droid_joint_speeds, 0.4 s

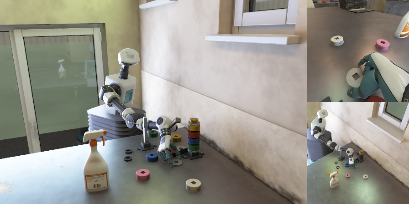R joints 77 10 41 -29 -65 94, 801 -428 16, 58 4 -82, 7 -100 0, 50, tips 16 2 124, 15 91 126, 7 44 75, -10 40 66, -21 39 59. Torso joints 141. Base. Camera 1416 -1449 665, -57 78 -27, 81 58 -3

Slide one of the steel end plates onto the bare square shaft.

[0.01, 0.00, -0.03, 0.00, 0.02, 0.01, 0.47, -0.001, -0.003, 0.003, 0.000, 0.000, 0.000, 0.000, 0.000, 0.000, 0.000, 0.000, 0.000, 0.000, 0.000, 0.000, 0.000, 0.000, 0.000, 0.000]
